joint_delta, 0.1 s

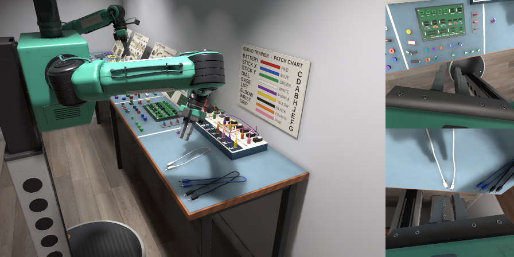R joints 99 33 -120 103 -67 88 -140, 460 -194 113, -48 -20 -85, 38 -92 0, 19. L joints 121 88 -97 126 -71 95 -157, 410 396 343, 13 -21 -97, -33 -93 16, 19. Torso joints 699. Base. Camera 27 -1152 669, 40 80 -44, 90 -44 0

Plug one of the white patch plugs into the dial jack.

R457446470459540541476500 L505497505498506506503500 T494 B500500500
